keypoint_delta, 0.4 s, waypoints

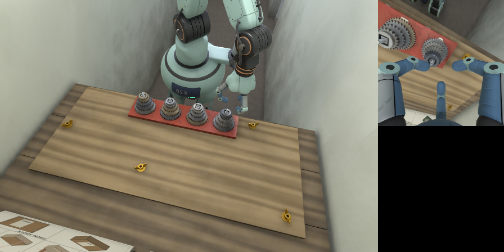R 184 593 539, -1 100 -1, 96 1 -28, 46, tips 0 -31 132, 27 15 132, -27 16 132. Base. Camera 730, 3 81 59, 100 -3 0

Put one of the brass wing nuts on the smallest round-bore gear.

R589561488501502508506500493t500500500i500500500m500500500 B500500500
